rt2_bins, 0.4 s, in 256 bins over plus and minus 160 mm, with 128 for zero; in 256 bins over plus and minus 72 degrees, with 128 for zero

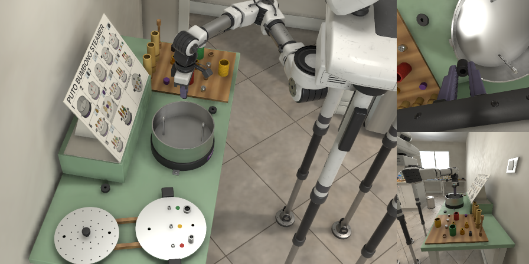R 643 -37 181, -1 0 -100, 6 100 0, 18. Base. Camera 443 1193 1481, 7 -63 -77, -98 -17 5

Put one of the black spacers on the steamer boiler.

0 159 184 150 128 128 128 255 128 128 128
